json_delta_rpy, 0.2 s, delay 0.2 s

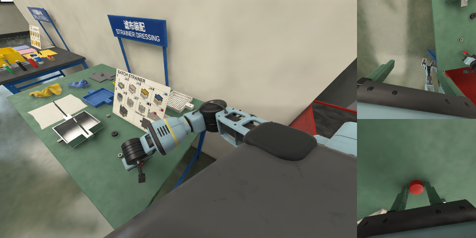R 461 -17 17, 30 2 -95, -6 100 0, 44. L 422 387 376, 0 0 -100, 0 -100 0, 110. Base. Head -32 46. Camera 147 -42 581, 59 -36 -72, -52 -85 0

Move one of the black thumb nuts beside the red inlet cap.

{"right": {"position": {"x": -0.1, "y": 0.0, "z": 3.5}, "grip": 0.53}}
